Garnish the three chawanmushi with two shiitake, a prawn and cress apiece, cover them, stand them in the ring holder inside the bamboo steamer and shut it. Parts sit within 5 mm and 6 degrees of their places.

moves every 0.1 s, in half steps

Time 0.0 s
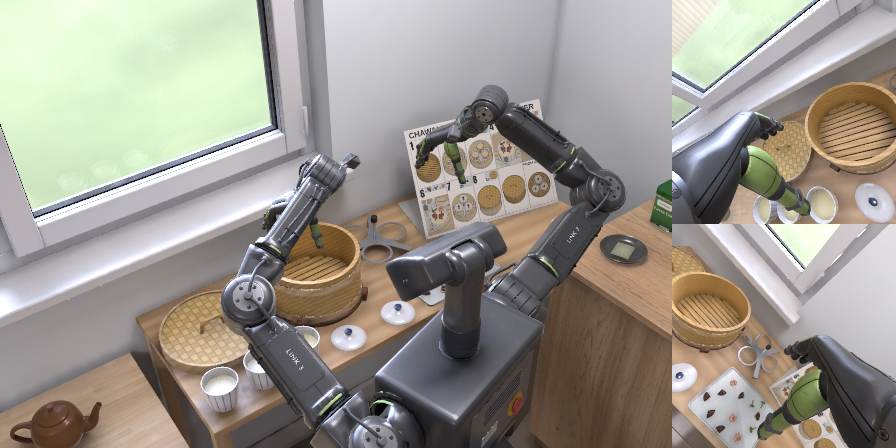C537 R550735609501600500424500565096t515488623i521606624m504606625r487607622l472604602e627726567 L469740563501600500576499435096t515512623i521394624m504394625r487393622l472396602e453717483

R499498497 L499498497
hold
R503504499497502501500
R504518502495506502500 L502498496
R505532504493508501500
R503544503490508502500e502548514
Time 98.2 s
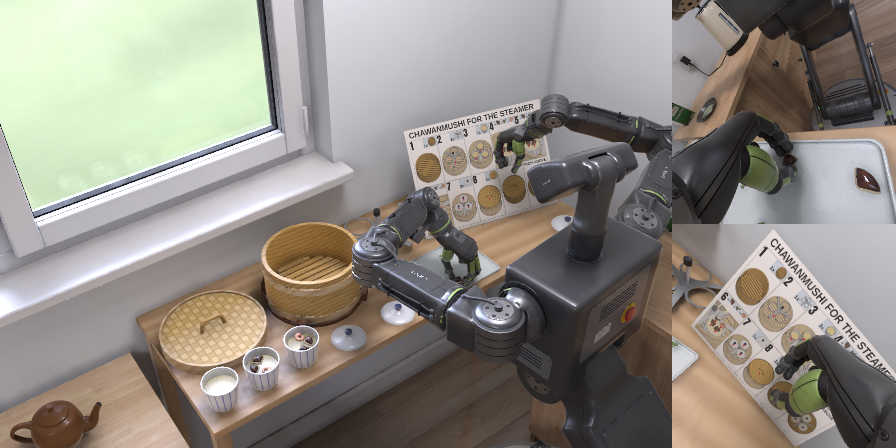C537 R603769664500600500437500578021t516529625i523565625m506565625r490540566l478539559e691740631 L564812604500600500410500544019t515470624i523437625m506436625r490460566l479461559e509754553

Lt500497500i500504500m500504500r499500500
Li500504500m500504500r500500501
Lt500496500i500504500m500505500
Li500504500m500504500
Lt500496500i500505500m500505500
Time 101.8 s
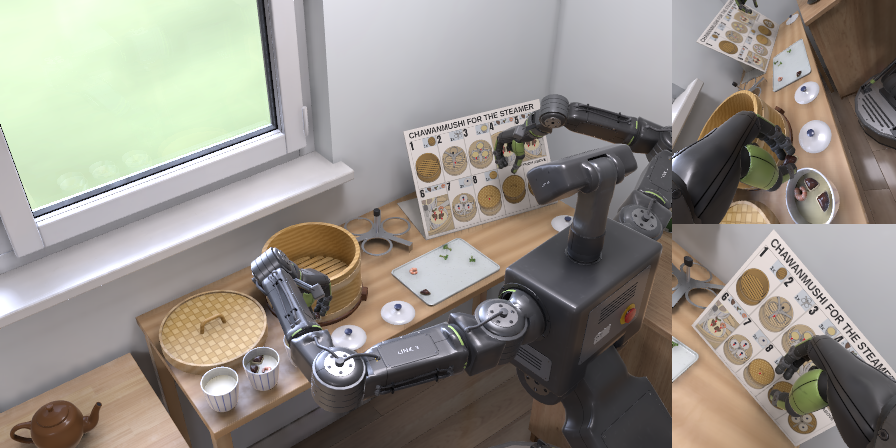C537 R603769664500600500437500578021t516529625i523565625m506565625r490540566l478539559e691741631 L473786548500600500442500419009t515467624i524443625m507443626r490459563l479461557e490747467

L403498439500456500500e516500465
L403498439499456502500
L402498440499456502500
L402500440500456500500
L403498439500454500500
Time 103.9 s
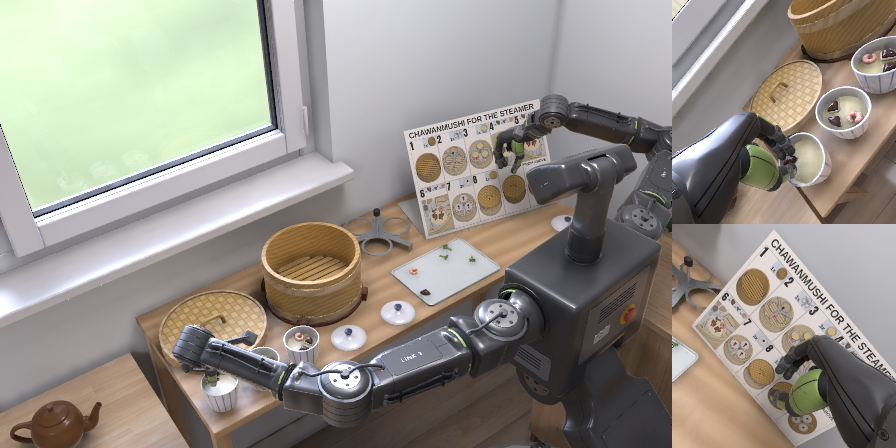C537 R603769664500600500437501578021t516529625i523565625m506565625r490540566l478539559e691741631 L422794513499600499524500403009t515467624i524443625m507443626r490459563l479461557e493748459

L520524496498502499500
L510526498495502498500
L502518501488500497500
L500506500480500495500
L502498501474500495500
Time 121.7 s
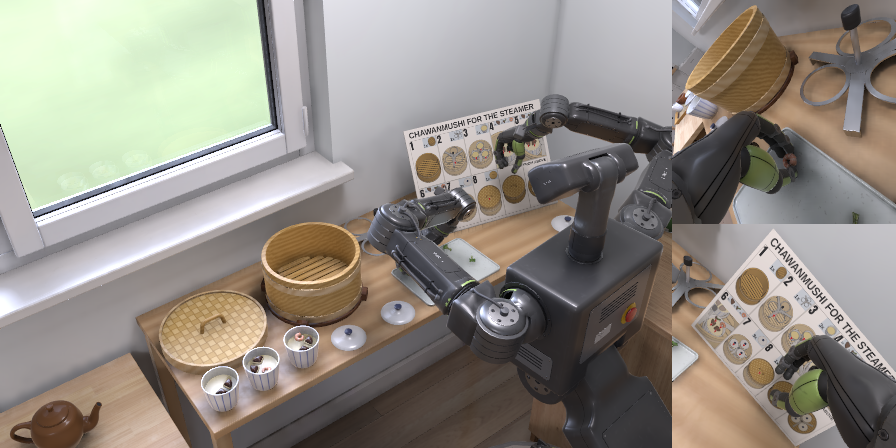C537 R603769664500600500437501578021t516529625i523565625m506565625r490540566l478539559e691741632 L536812615500600500599500516018t515472625i523440625m507439626r490459565l479461559e519738560

L499498497
L499496497
hold
L500494496
L500492496
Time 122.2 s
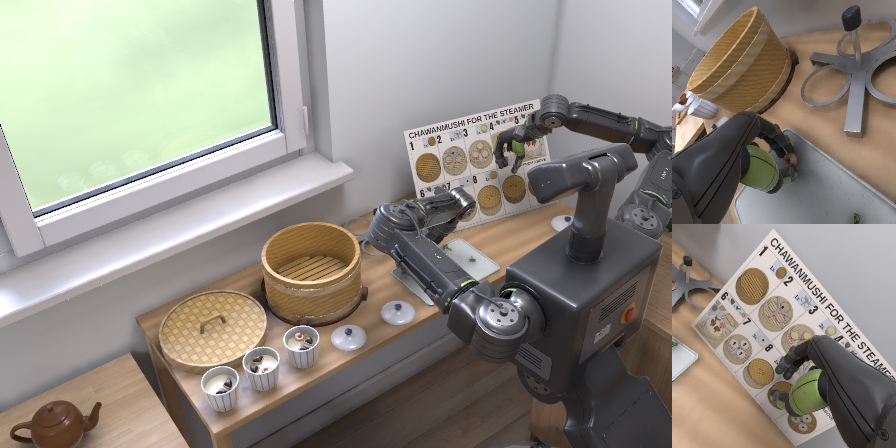C537 R603769664500600500437501578021t516529625i523565625m506565625r490540566l478539559e691741632 L536811615500600500599500516017t515471625i523440625m507439626r490460565l479461558e519738560

L499488497
L501470498
L501446498
L499418497
L498394495e506436483
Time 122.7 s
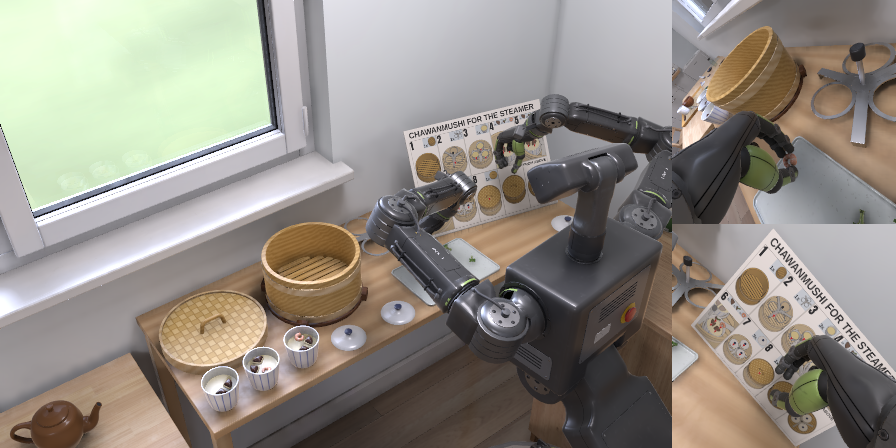C537 R603769664500600500437501578021t516529625i523565625m506565625r490540566l478539559e691741631 L536797615500600500599500516017t515471625i523440625m507439626r490460565l479461558e519732559

L494384493e514416478
L491386487500498500500e517410468
L472396470501494498500e500418452
L451414449503490497500e473440438
L430446431504486495500e448466426
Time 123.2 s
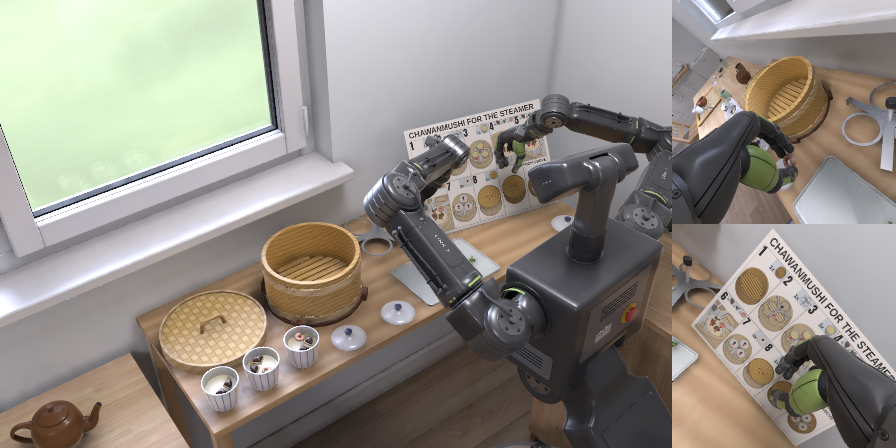C537 R603769664500600500437500578021t516529625i523565625m506565625r490540566l478539559e691741632 L528770607501600502598498522017t515471625i523440625m507439626r490460565l479461558e518710547

L417474421504484495500e451464414
L415496416506482496500e465458407
L418504415506482496500e460476408
L418508415506482496500e451500410
L415510416506482496500e452514408
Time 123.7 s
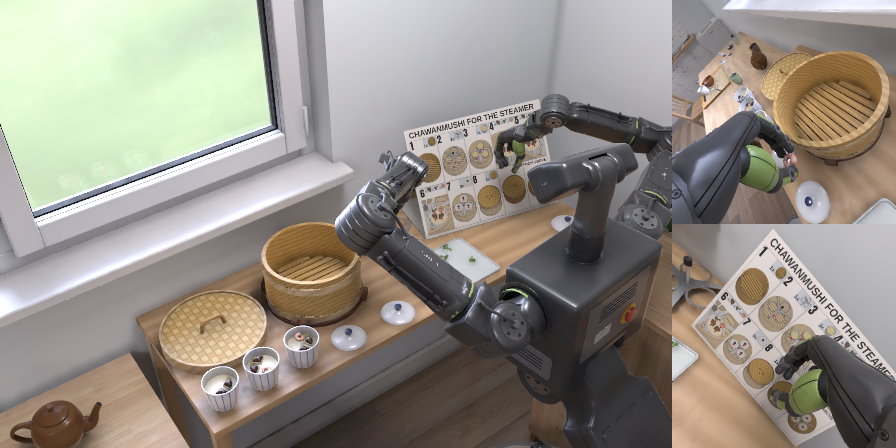C537 R603769664500600500437500578021t516529625i523565625m506565625r490540566l478539559e691741631 L505770584505599509592492537017t515471625i523440625m507439626r490460565l479461558e505704521

L414510418505482498500e456520408
L417510417505482498500e460530409
L417508417505482498500e462538404
L416508414505482498500e471542404
L416508414507482499500e481542406
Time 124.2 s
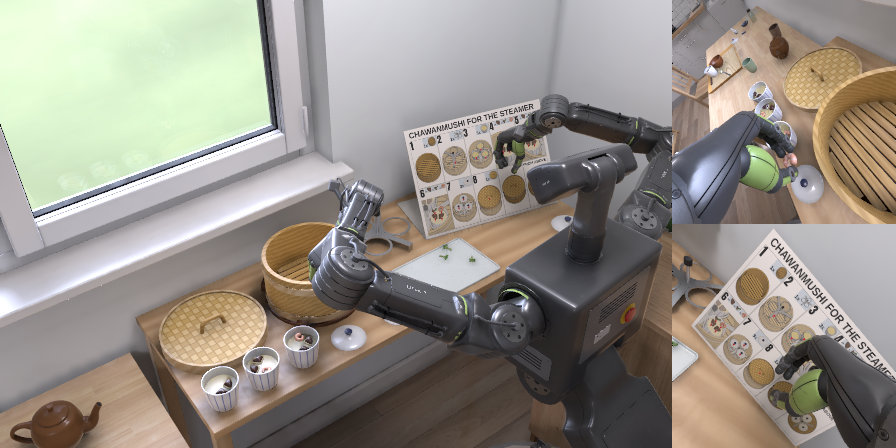C537 R603769664500600500437501578021t516529625i523565625m506565625r490540566l478539559e691741631 L482773561505599516584487552017t515471625i523440625m507439626r490460565l479461558e494713494

L417510417507482499500e486544408
L419510417507482499500e493544418
L417510417507482499500e499546420
L417508417507482499500e502554428
L417508417506482501500e502560437
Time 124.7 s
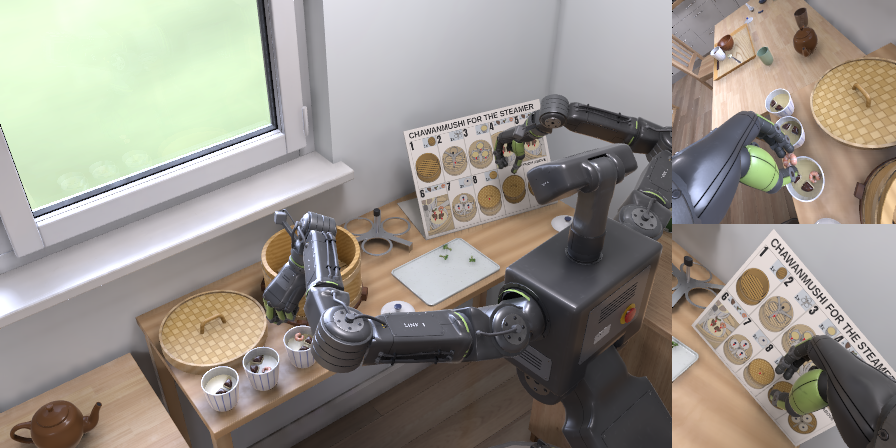C537 R603769664500600500437501578021t516529625i523565625m506565625r490540566l478539559e691741631 L458776539504597524574481564017t515471625i523440625m507439626r490460565l479461558e492726471

L417508417506482501500
L418508419506482501500
L418510419506482501500
L420512420508482501500
L426528425507484503500
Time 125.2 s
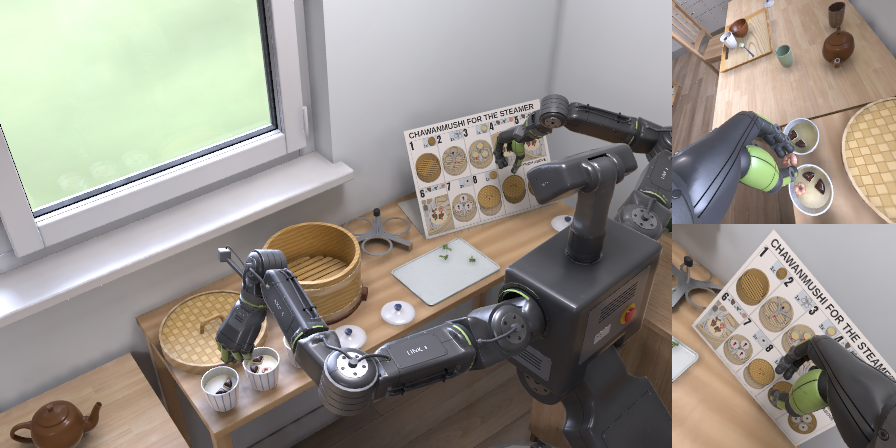C537 R603769664500600500437500578021t516529625i523565625m506565625r490540566l478539559e691741631 L435780516500595531562476574017t515471625i523440625m507439626r490460565l479461558e494739459

L437546436505486502500
L461552460
L484548486501496503500
L496528498
hold
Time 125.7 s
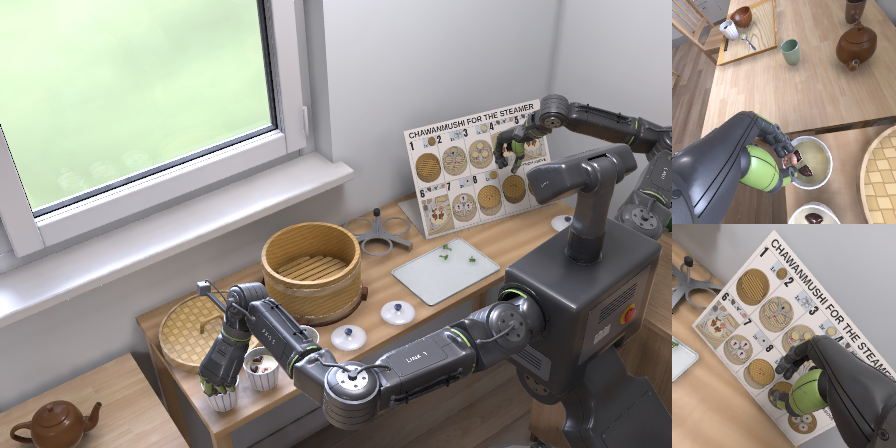C537 R603769664500600500437500578021t516529625i523565625m506565625r490540566l478539559e691741631 L427791509497594533558475577017t515471625i523440625m507439626r490460565l479461558e495744456

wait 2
L502498501
hold
L504498502
L505498504
hold
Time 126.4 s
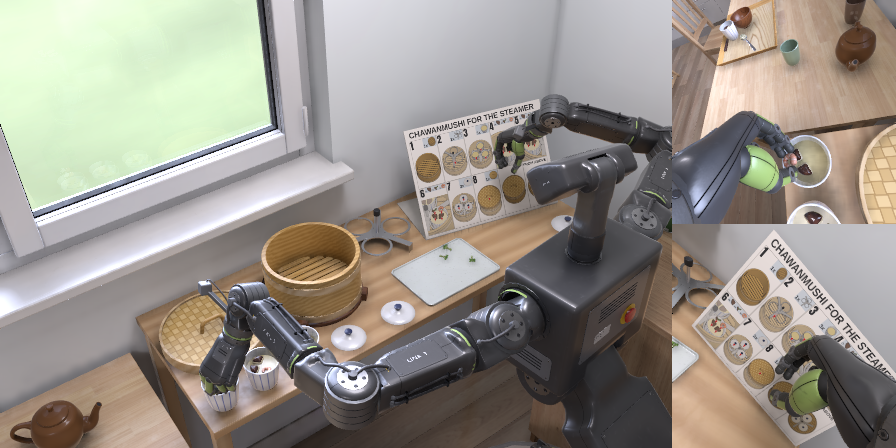C537 R603769664500600500437500578021t516529625i523565625m506565625r490540566l478539559e691741631 L428791509497594533558475577017t515471625i523440625m507439626r490460565l479461558e495744456

hold
hold
L490502517500502500500
L480506535
L482516536499502502500e482494536
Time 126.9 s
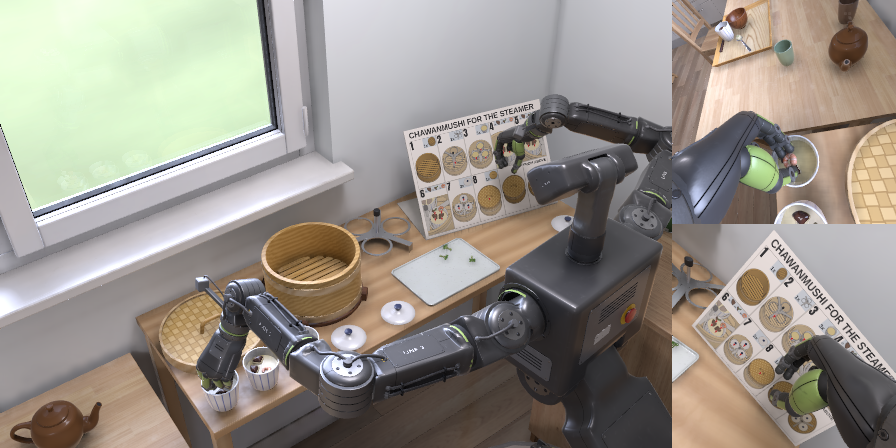C537 R603769664500600500437500578021t516529625i523565625m506565625r490540566l478539559e691741631 L425793514497595532559475577017t515471625i523440625m507439626r490460565l479461558e493742460

L488526527499502502500e487510525
L493528515e494506513
L499522506e498502505
L501510503
Lt500497499i500501500
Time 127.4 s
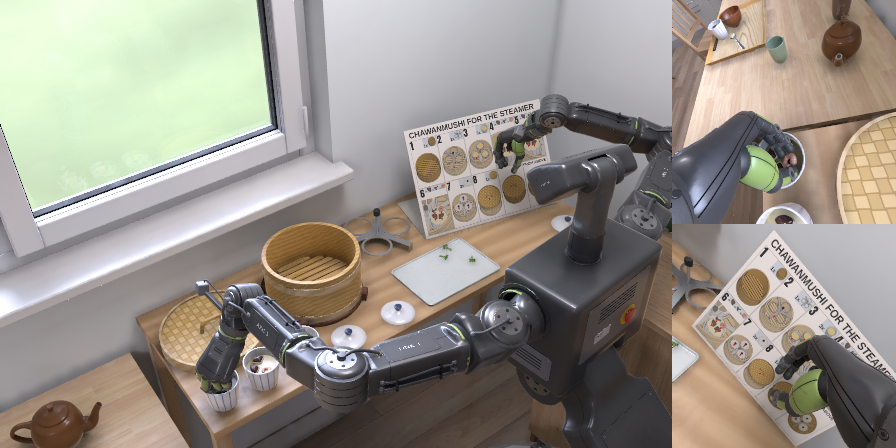C537 R603769664500600500437500578021t516529625i523565625m506565625r490540566l478539559e691741632 L423798517497595532560476576017t515471625i523440625m507439626r490460565l479461558e491743464

Lt500499500m500501500
Lt500502500i500499500m500499500
Lt500504500i500497500m500497500
hold
hold
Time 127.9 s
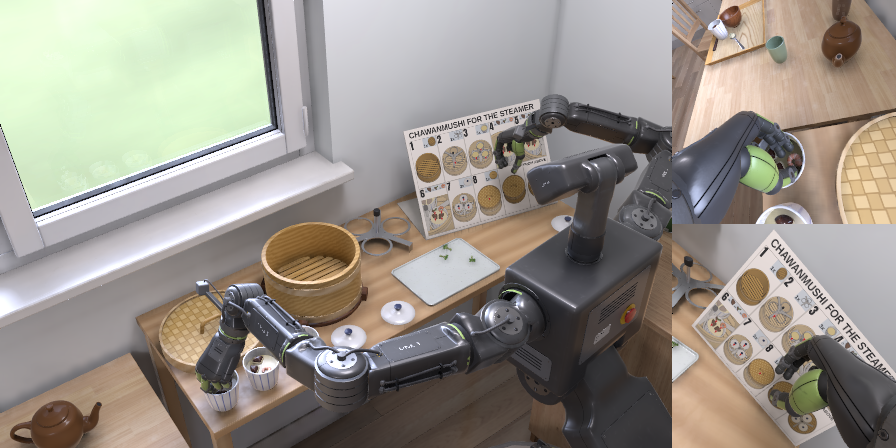C537 R603769664500600500437500578021t516529625i523565625m506565625r490540566l478539559e691741631 L424799517497595532560476576019t515471624i524437626m506439625r490460565l479461558e491743464

hold
Lt501504501m500496501
L501494498t501505501
L501476498t501506501m500495501
L500456500
L502444501i500499500m500498500
L503446499t500497500m500501500r500500501l500500501
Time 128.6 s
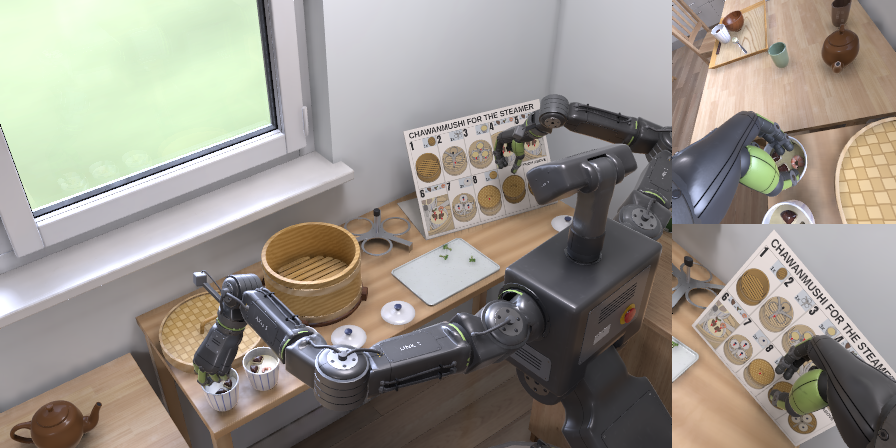C537 R603769664501600500437501578021t516529625i523565625m506565625r490540566l478539559e691741631 L423791517497595532560476576027t515477625i524436626m506434626r490460565l479461558e492742464

L503466499t500495499m500501499
hold
hold
Lm500501500
hold
Lt499504501i500494501m500504498
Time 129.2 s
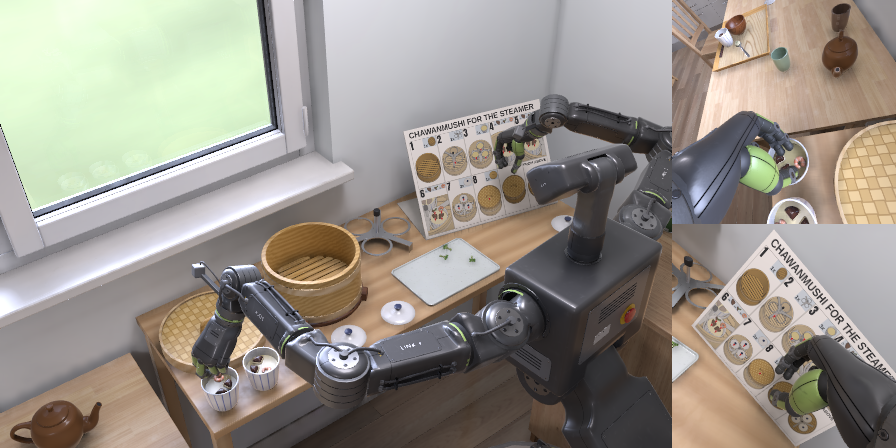C537 R603769664500600500437500578021t516529625i523565625m506565625r490540566l478539559e691741631 L423787517497595532560476576021t516472624i524436626m506436625r490460566l479461559e492741464

Lt499516503i498480503m499515486
Lt499530501i496469501m499521468
Lt500534498i493468497m499514460
Lt500526496i494478495m501506465
Li495489496m501500482
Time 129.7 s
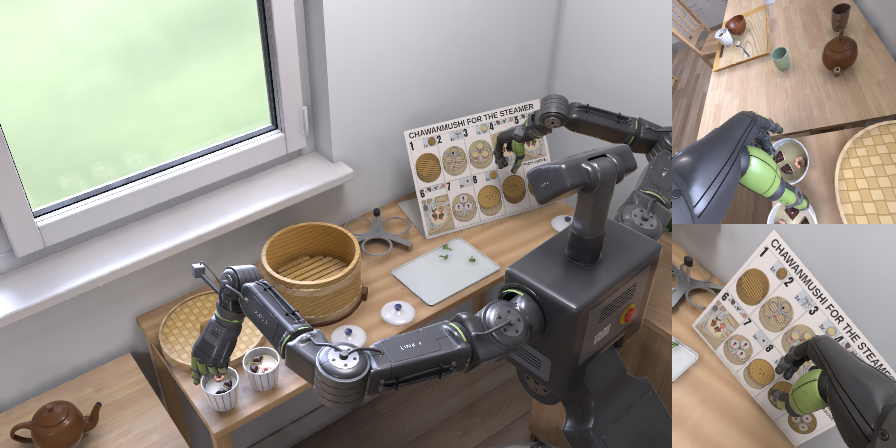C537 R603769664500600500437500578021t516529625i523565625m506565625r490540566l478539559e691741631 L423787517497595532560476576068t515509624i517397625m506456579r490460566l479461559e492741464

Lm501500492
hold
Lt501500500
hold
L502488501t500494501i500505502
L504466502500502500500
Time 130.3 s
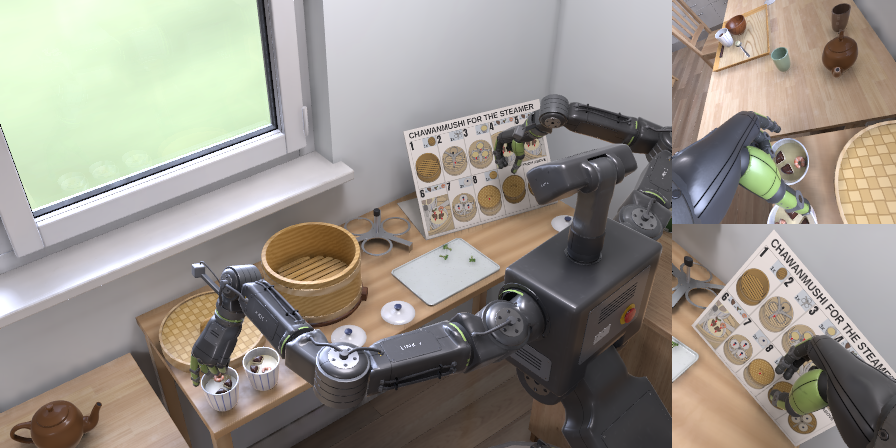C537 R603769664500600500437500578021t516529625i523565625m506565625r490540566l478539559e691741631 L423786517497595532560476576070t515511623i515395624m506456575r490460566l479461559e492741464

L513444510499510502500t500496501
L535428529497522501500
L557430548496536500500t500489500i500510500
L575456562494550499500t500487500i500512500e503486497
L586482572493558501500t500488500i500511500e503488497
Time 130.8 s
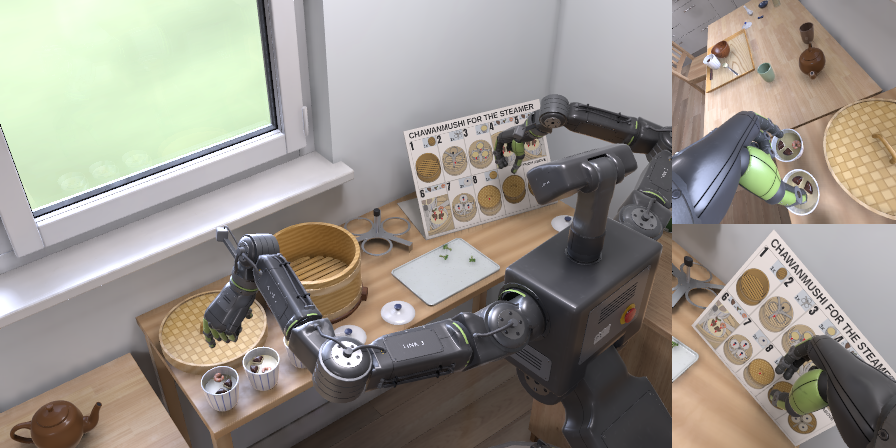C537 R603769664500600500437500578021t516529625i523565625m506565625r490540566l478539559e691741631 L435771527505596529578478558051t515498624i515408626m506456575r490460566l479461559e492737464

L588494577495560502500t500488500i500511500
L591498576495560502500t500487500i500512500
L593498577495560502500t500488500i500511500
L590500578495560502500t500490500i500512500
L590500578497560503500t500491500i500513500e494480528
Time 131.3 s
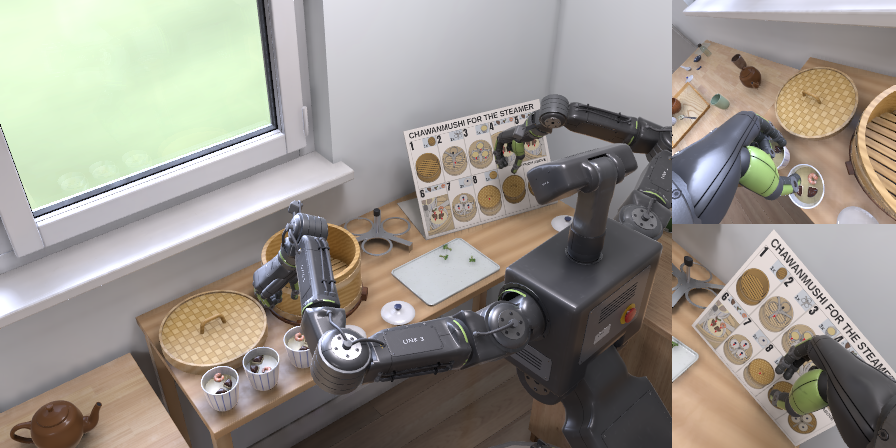C537 R603769664500600500437501578021t516529625i523565625m506565625r490540566l478539559e691741631 L460771548516597517598483507026t515481624i515425626m506456575r490460566l479461559e491735468

L591498576497560503500t500492500i500508500e495474531
L591498576498560505500t500492500i500507500e495474541
L593498577498560505500t500500499i500503499m500500499e493476545
L591498576498560504500t500499500m500501500e494476552
L591498576500560504500t500499500i500502500e495478555
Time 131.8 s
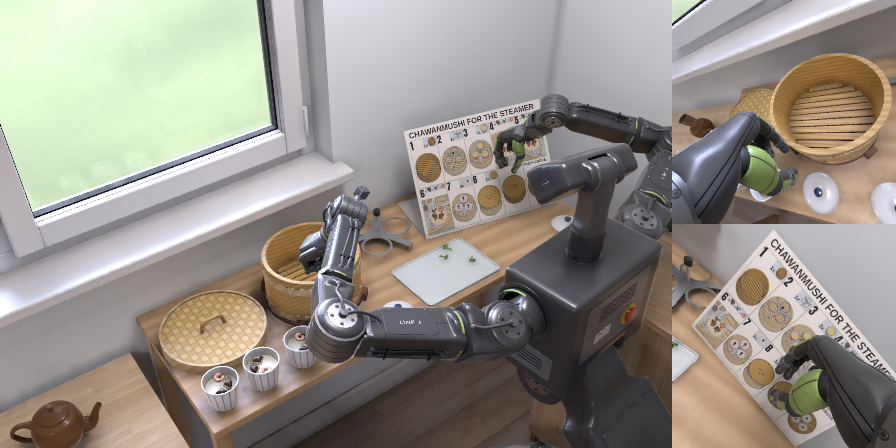C537 R603769664500600500437500578021t516529625i523565625m506565625r490540566l478539559e691741631 L485771570517599504587487452013t515474624i515436625m506456574r490460566l479461559e490727480

L591500576502560505500m500500499r500500499e497480560
L591498576502560505500i500500501m500499500r499500500
L591498576502560505500t500498500
L591498576504560506500t500499500i500499500m500500501r500500501
L592498574505560504500e509490578
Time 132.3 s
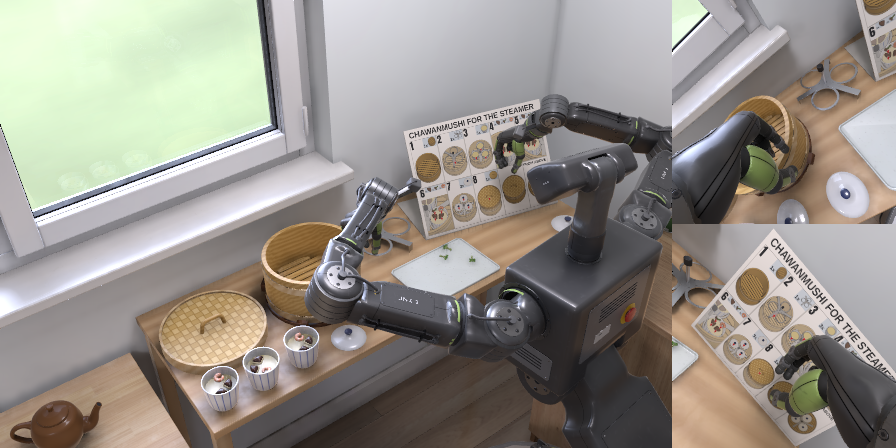C537 R603769664500600500437501578021t516529625i523565625m506565625r490540566l478539559e691741631 L510771591510599496547492412010t515471624i515436626m506456574r490460566l479461559e489723499

L592498574505560504500e514490581
L592498574505558504500e517496584
L590500573505558504500e520506588
L589498575507560503500e523512589
L588504573507560503500e528520589
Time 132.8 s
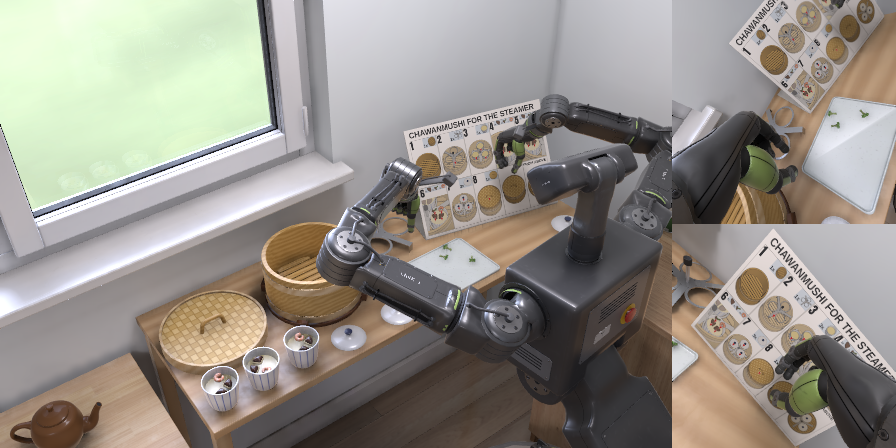C537 R603769664500600500437500578021t516529625i523565625m506565625r490540566l478539559e691741631 L536771612503600495491496400010t515471624i515436626m507456575r490460566l479461559e495723523

L586518572508558501500e531532591
L579540564506552501500
L562568552506542501500
L542592534504528500500
L520604518503514499500e508560530
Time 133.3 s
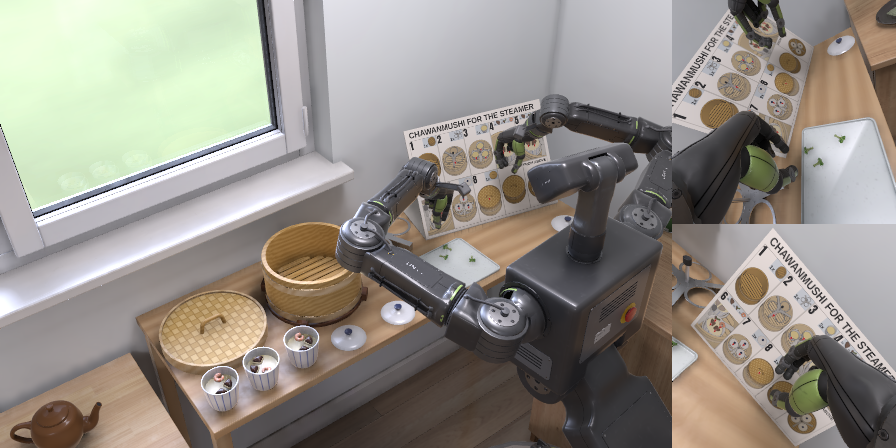C537 R603769664500600500437501578021t516529625i523565625m506565625r490540566l478539559e691741631 L555786628500600499450499414010t515471624i515436626m507456575r490460566l479461559e502736543

L506600505503506499500e503550517
L501580498
L499552497
L499524497
L499504497
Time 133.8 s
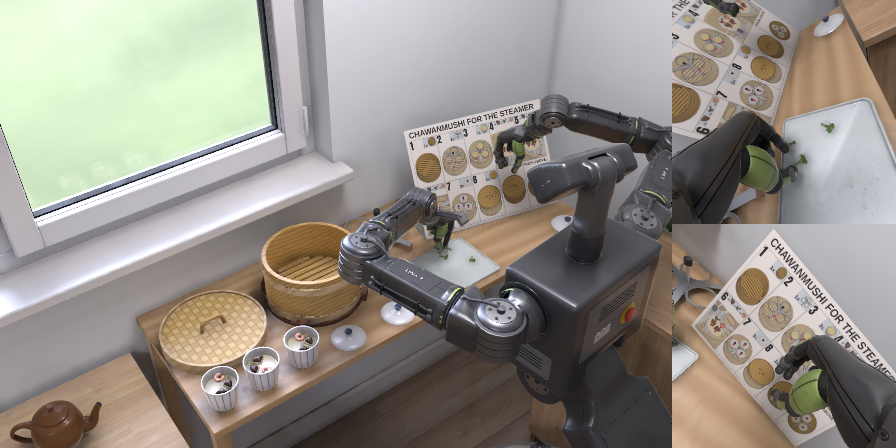C537 R603769664500600500437501578021t516529625i523565625m506565625r490540566l478539559e691741631 L556805629500600500447500415010t515471624i515436626m507456575r490460566l479461559e502745546

hold
hold
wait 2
L497496497
L496496494
hold
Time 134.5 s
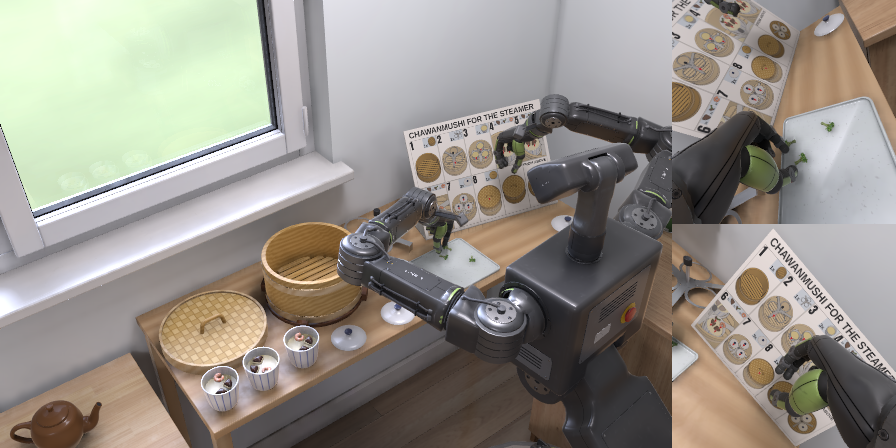C537 R603769664500600500437501578021t516529625i523565625m506565625r490540566l478539559e691741631 L555805629500600500447500415010t515471624i515436626m507456575r490460566l479461559e502745545

hold
L501498498
hold
L506510496500498500500
L512526492500496500500
L512534492
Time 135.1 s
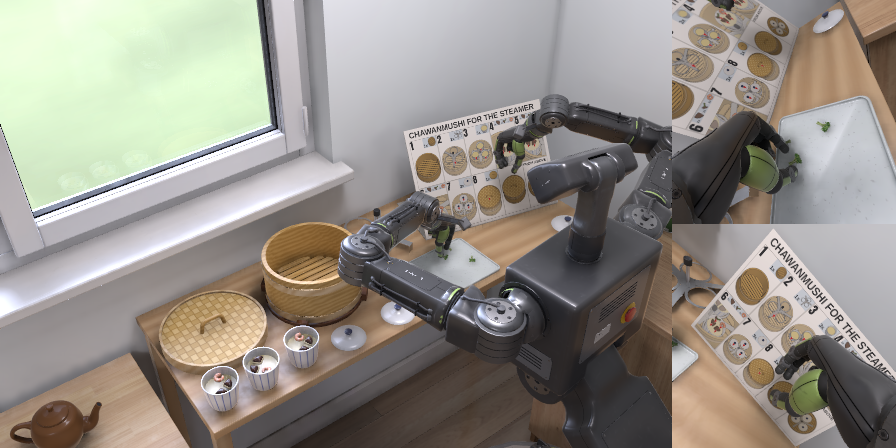C537 R603769664500600500437501578021t516529625i523565625m506565625r490540566l478539559e691741631 L557809628500600500449500414010t515471624i515436626m507456575r490460566l479461559e502746546

L504532495t500497500i500505500
L502518496t500495500i501506500
L499504497i501506500
Lt500495500i501507499
Lt500496500i501508499
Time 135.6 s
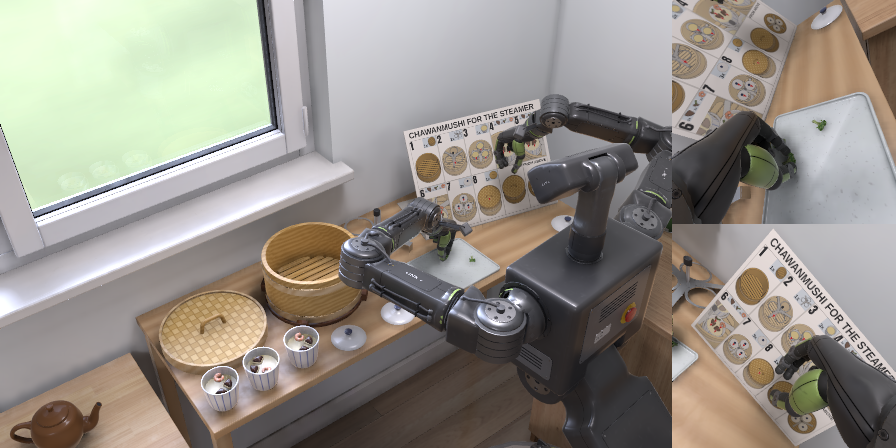C537 R603769664500600500437500578021t516529625i523565625m506565625r490540566l478539559e691741631 L558812628500600500449501414002t515466625i516441626m507456575r490460566l479461559e502748546

Lt499500500i500505499
Lt500499499i500503499m500500499r500500499
Lm500500498l500500499
Lr500500498
hold
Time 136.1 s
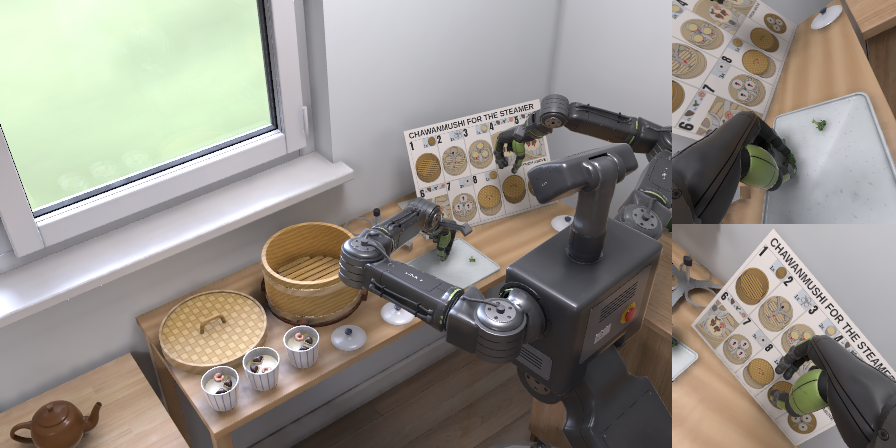C537 R603769664500600500437501578021t516529625i523565625m506565625r490540566l478539559e691741632 L558812628501600500449501414003t515466624i516441626m507456573r490460565l479461558e502748546

L498500495
hold
L499498497
L499496497
hold
L499492497
L499488497
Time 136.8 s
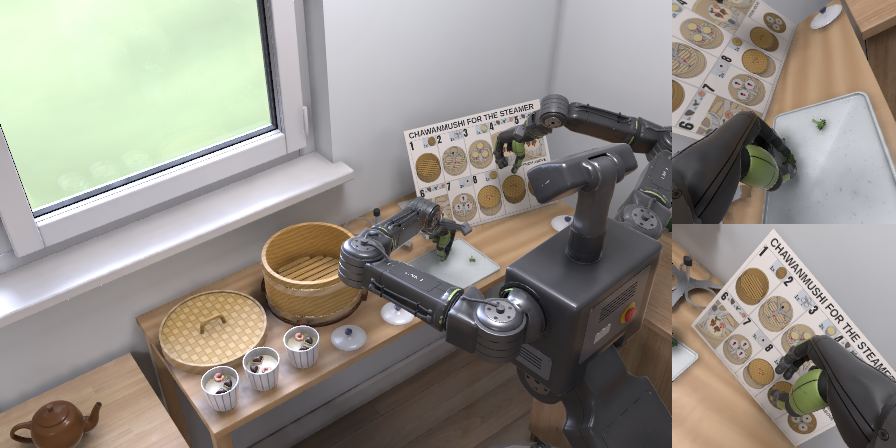C537 R603769664500600500437501578021t516529625i523565625m506565625r490540566l478539559e691741631 L557811628500600500449500414003t515466624i516442626m507456573r490460564l479461558e502748546

L499474497e502480501
L500454496
L493426490
L482404481499504502500
L461402465497510503500
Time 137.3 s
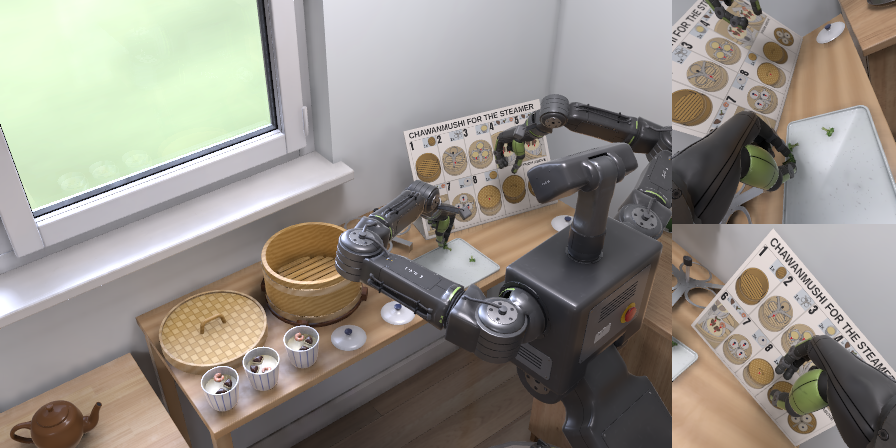C537 R603769664500600500437501578021t516529625i523565625m506565625r490540566l478539559e691741631 L556796626499600500448500415003t515466624i516442626m507456573r490460564l479461558e501740543

L443414450494514504500e474466451
L429438438494516504500e469478442
L421458427491520505500e466492434
L414472422491522505500
L414480424493522506500
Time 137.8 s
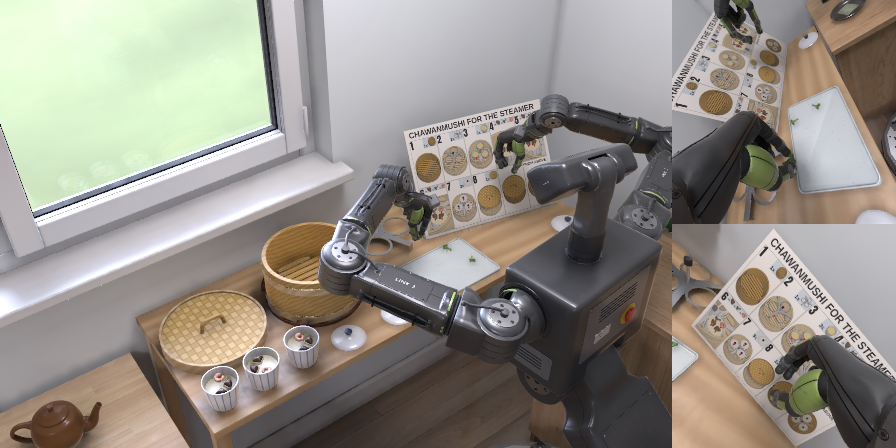C537 R603769664500600500437501578021t516529625i523565625m506565625r490540566l478539559e691741631 L536780609495600495435493424003t515466624i516442626m507456573r490460564l479461558e492735526

L413484421492522507500
L413484421490522507500e480502436
L414482422492522507500e485498441
L413482421492522507500e489500442
L412484423492520507500e492502446
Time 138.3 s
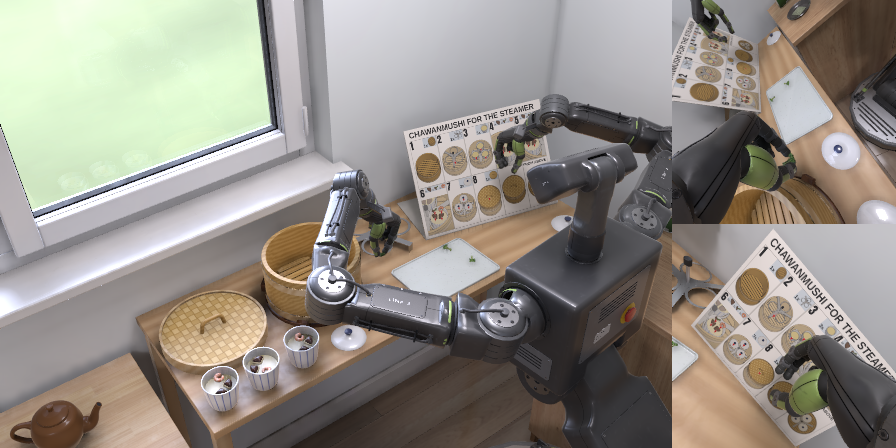C537 R603769664500600500437501578021t516529625i523565625m506565625r490540566l478539559e691741631 L512775588487599491422484440002t515466624i516442626m507456573r490460564l479461558e487737508

L410484422494520508500e494502451
L413482421494522508500e496500450
L413482421493522510500e498500455
L413484421493522510500e499500462
L413486421494522508500e501502459
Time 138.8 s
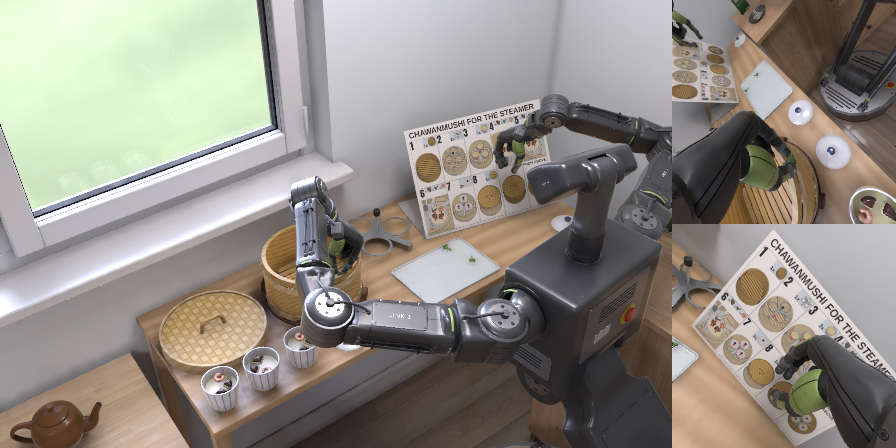C537 R603769664500600500437500578021t516529625i523565625m506565625r490540566l478539559e691741631 L488770567477597490413475458003t515466624i516442626m507456573r490460564l479461558e486737494

L414506424496520509500e500508461
L418530428496520509500e501516459
L436562443495516506500e501526463
L460586462498510505500e501532470
L480584480e500526480
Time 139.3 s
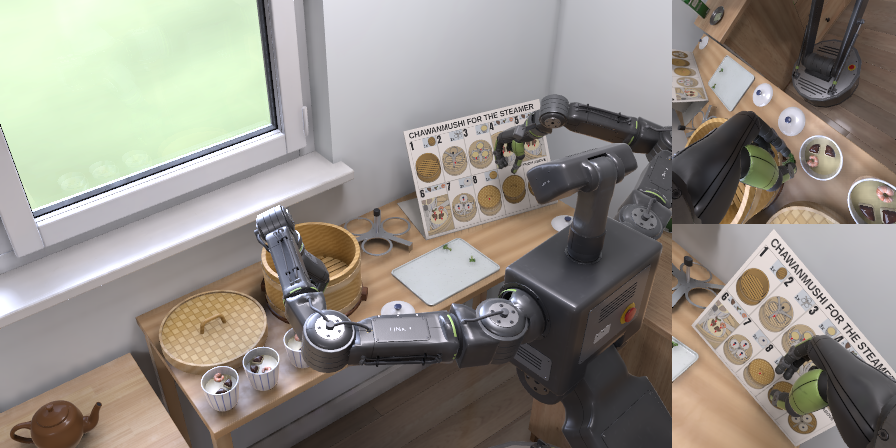C537 R603769664500600500437501578021t516529625i523565625m506565625r490540566l478539559e691741631 L469782550470595492409469473003t515466624i516442626m507456573r490460564l479461558e486742484

L493564490e500518491
L499534497499500502500e500512496
L503510499
hold
hold
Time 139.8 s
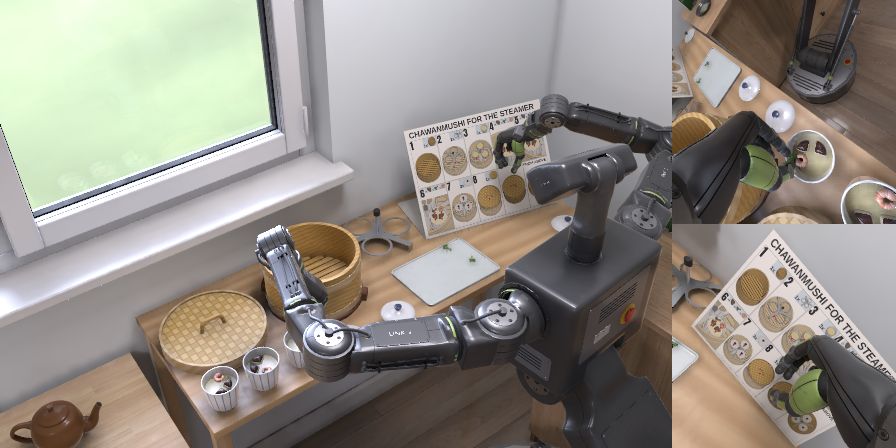C537 R603769664500600500437501578021t516529625i523565625m506565625r490540566l478539559e691741632 L468792549469595491409468474003t515466624i516442626m507456573r490460564l479461558e486745482

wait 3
L503498499
hold
hold
L494502480498500504500
L485506460498498505500
L483516460498498505500
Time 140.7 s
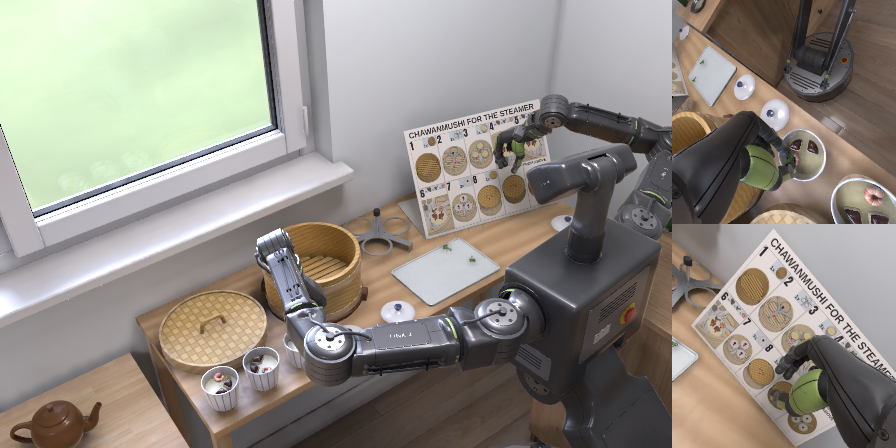C537 R603769664500600500437501578021t516529625i523565625m506565625r490540566l478539559e691741631 L466792545467594490410465473003t515466624i516442626m507456573r490460564l479461558e486746479

L486526472498500504500
L491528485
L495524496
L498512499
Lt500499500i500501500
